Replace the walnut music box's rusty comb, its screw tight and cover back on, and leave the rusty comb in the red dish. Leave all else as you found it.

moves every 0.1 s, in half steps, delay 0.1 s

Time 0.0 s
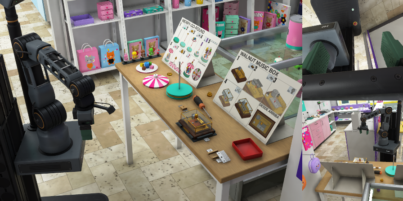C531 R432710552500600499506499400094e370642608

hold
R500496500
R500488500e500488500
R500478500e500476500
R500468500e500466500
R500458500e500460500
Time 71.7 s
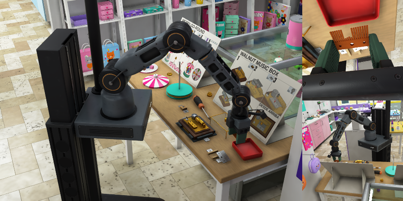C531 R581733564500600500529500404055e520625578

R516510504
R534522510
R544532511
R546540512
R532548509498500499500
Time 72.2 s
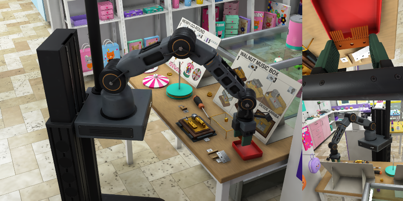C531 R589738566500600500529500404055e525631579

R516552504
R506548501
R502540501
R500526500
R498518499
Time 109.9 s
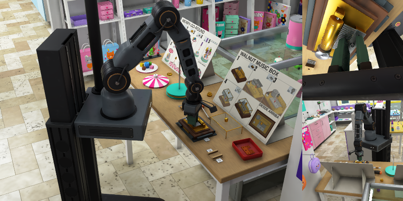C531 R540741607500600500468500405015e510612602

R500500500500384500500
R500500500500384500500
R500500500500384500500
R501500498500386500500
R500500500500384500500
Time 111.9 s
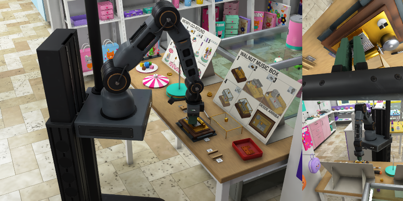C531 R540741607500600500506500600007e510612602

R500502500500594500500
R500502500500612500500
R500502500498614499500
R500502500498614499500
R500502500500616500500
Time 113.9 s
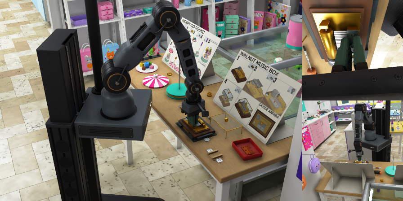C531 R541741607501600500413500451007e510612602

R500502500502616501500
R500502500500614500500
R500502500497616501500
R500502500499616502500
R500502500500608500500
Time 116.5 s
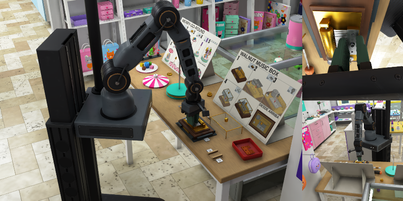C531 R540741607500600500436500423015e510612602

R500500500500386500500
R500500500500412500485
R500500500500460500500
R500500500500490500500
hold
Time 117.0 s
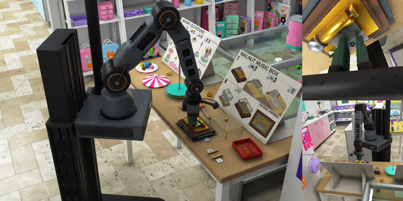C531 R540741608500600500492500400010e510612602

hold
hold
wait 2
R501502498500516500500
R501502498500536500500
R500502500499560502500
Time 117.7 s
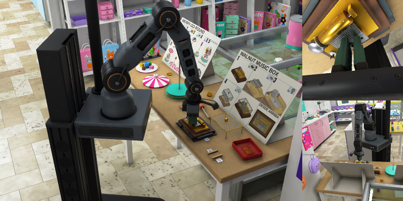C531 R540741607500600500484500401008e510612602

R500500500499582502500
R500500500500592500500
R500500500500592500500
R500500500500592500500
R500500500500592500500
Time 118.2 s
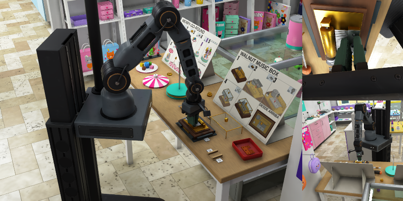C531 R540741607500600500414500450008e510612602

R500500500498592499500
R500500500498592499500
R500500500500590500500
R500500500500594500500
R500500500500592500500
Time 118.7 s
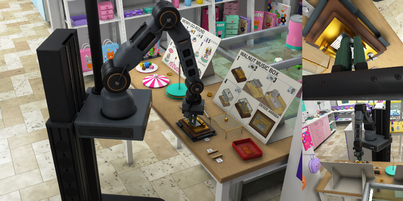C531 R540741607500600500406500535008e510612602

R500500500500592500500
R500500500500592500500
R500500500498586499500
R498500499498554499500
hold
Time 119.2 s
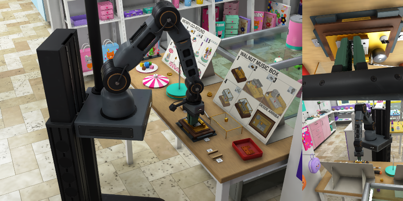C531 R541741607500600500454500589007e510612602

hold
hold
R500500500500500500510
R500500500500500500508
hold
hold
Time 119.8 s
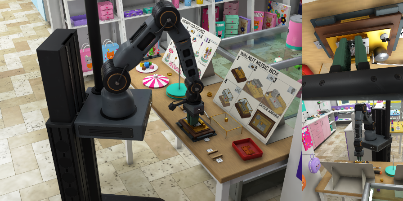C531 R540741607500600500457500590016e510612602

R500498500500474500500
R500498500502428501500
R500498500502396501500
R500500500500388500500
R500500500500386500500
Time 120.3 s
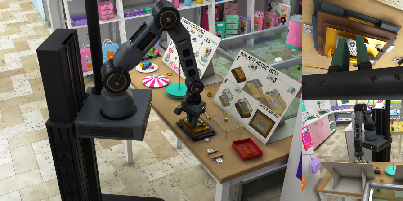C531 R540741607500600500409500542015e510612602

R500500500500386500500
R500500500500386500500
R500500500500388500500
R500500500502386501500
R500500500502386501500
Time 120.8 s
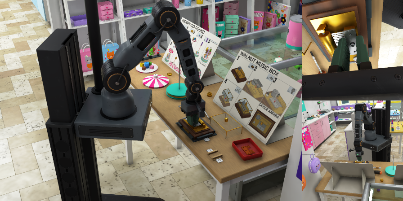C531 R540741608500600500415500448015e510612602

R501500498500386500500
R500500500500384500500
R500500500500386500500
R500500500500386500500
R498500499500388500500
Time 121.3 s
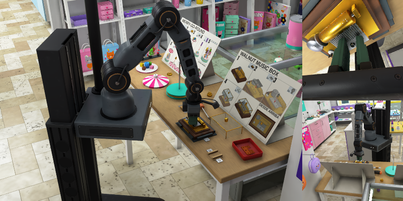C531 R541741607500600500506500400015e510612602

R500500500502384501500
R500500500502412501484
R500500500500458500500
hold
hold
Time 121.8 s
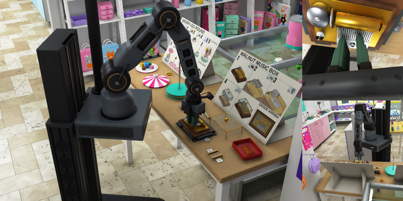C531 R540741607500600500571500430015e510612602

hold
hold
hold
hold
R500500500500514500500
R500502500500534500500
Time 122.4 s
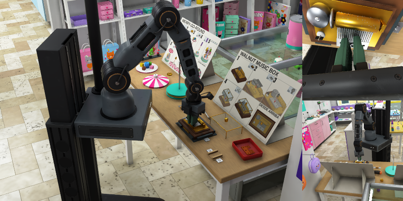C531 R540741607500600500570500429007e510612602

R500502500500562500500
R500500500500584500500
R500500500500594500500
R500500500500594500500
R500500500500466500500
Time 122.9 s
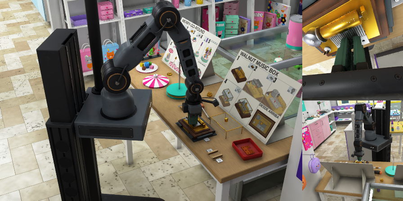C531 R540741608500600500508500400007e510612602

hold
hold
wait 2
R500500500500500500515
hold
hold
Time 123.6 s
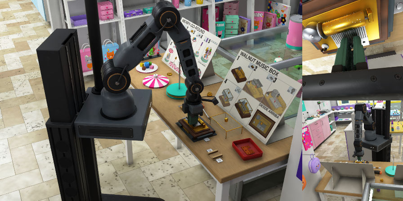C531 R540741608500600500531500405007e510612602

hold
hold
hold
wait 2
R500478500500502500500
R501454503499508497540
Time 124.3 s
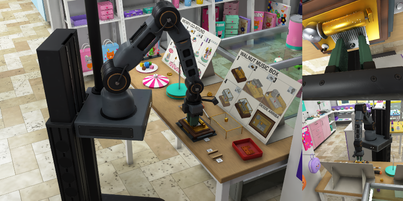C531 R540741608500600500531500405022e510612602

R504444514497518496540
R512448527495530493540
R524466548493546487540
R529486564493558484538
R531496572491566483500
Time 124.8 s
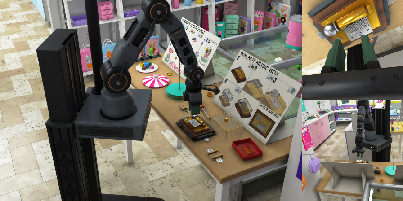C531 R543729614506600496508495400036e500605605

R532496575491568483500
R531496577492570482500
R527498579492574482500
R527498584490576481500
R525500583490576481500
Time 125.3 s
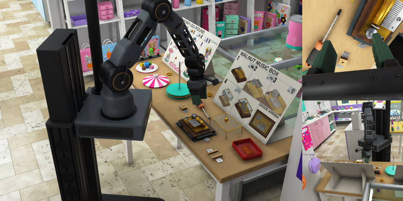C531 R552728635514597480444491417065e502611619

R519506586492568482500
R510512593494556485500
R503518598495542488500
R497522592496530491500
R495520579498520495500
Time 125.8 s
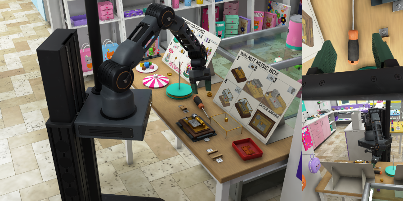C531 R557730660512593464407497462065e505625636

R496514557499514497500
R498508533499508497500
hold
hold
hold
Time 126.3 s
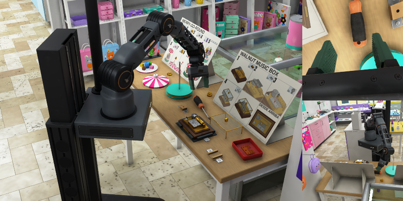C531 R556734673511591461403500474065e505634644

hold
R497522489500502500487
R494544478500504500500
R494558474502506501500
R495562476
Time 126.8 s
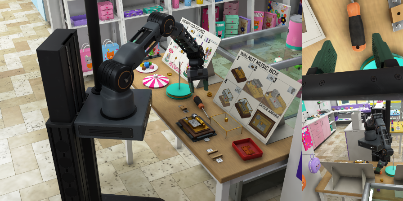C531 R555738671510592461403500475065e506636644

R495554484500502500500
R499542490
R500522496
R501508498
hold
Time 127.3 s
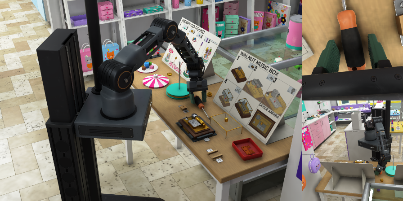C531 R554751667509592461403500478052e509642645

R500500500500500500460
R500500500500500500460
R500498500500500500460
hold
hold
R500500500500500500460
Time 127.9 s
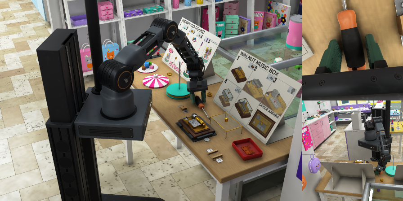C531 R554751667509592461403500478040e509642645

R500500500500500500464
hold
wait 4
R498474499508498502500
R497440496518496505500
R495404488531494510500
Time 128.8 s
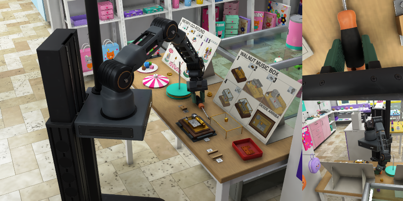C531 R554747667508593465403500476033e508636642

R490378481546492516500
R490366472554490518500
R491372463554486518500
R480402457541474521500
R465436451526460524500
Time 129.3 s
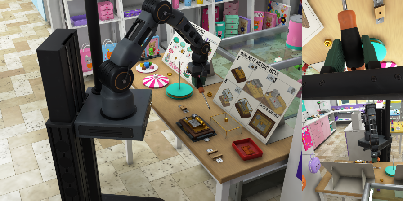C531 R552718661498600505405499468033e501611622

R457456446519452524500
R459462443518448526500
R464464437516448525500
R470466435516448525500
R473468433516446525500
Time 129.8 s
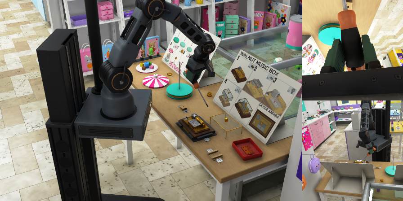C531 R542704646471594518429492430033e496603610

R480468429516446525500
R487470429514446524500
R493472430514446524500
R499474431516446525500
R505478434513448526500
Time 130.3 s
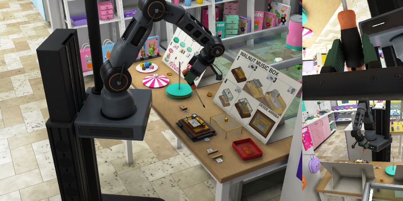C531 R537696627444582510474494404033e498604604

R506486444503446523500
R507492458495444518500
R506496469490442517500
R507500472489442517500
R507500474489444517500
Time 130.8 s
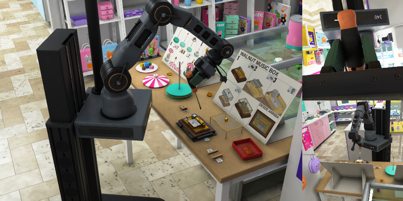C531 R538692613431569479526496404033e505608605

R508500477487444516500
R509502480488442514500
R507502483490444515500
R506502485490444515500
R509504489490444515500
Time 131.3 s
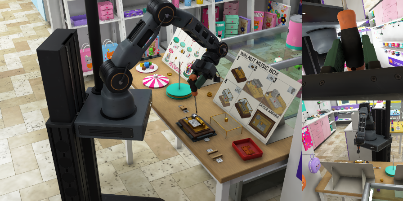C531 R540692607445555438572495431033e506611613

R507506492490450513500
R505512496492456510500
R502522497495464504500
R500528500499472502500
R500520500500482500500
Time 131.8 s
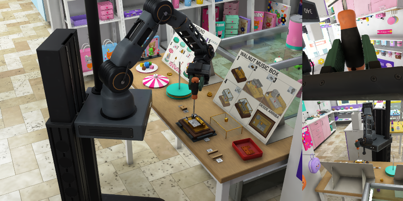C531 R541695605473545415595500470033e503611619

hold
hold
hold
hold
R498502503
R496504507
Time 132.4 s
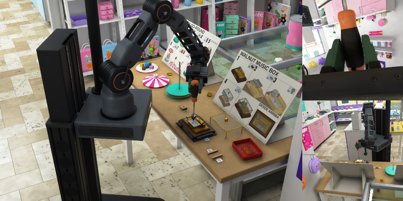C531 R541698605480545413597500478033e503612620

R495506509
R497506505
R499508502
R500508500
R502508501
